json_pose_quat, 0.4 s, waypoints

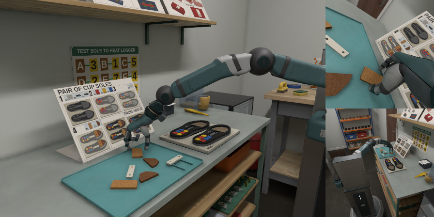R 532 -610 33, -1 -1 -100, 62 -79 0, 34, tips 15 13 124, 15 81 125, 6 44 74. Base. Camera 1136 51 422, -73 -63 -25, -66 76 0
{"arm": {"position": [0.532, -0.610, 0.033], "rotation": [0.003, 0.946, 0.325, -0.008], "gripper": 0.034, "thumb": [0.015, 0.013, 0.124], "index": [0.015, 0.081, 0.125], "middle": [0.006, 0.044, 0.074]}, "base": [0.000, 0.000, 0.000]}

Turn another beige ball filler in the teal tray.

{"arm": {"position": [0.534, -0.609, 0.017], "rotation": [0.002, 0.946, 0.323, -0.010], "gripper": 0.026, "thumb": [0.015, 0.018, 0.124], "index": [0.015, 0.076, 0.125], "middle": [0.007, 0.044, 0.074]}, "base": [-0.001, 0.000, 0.000]}
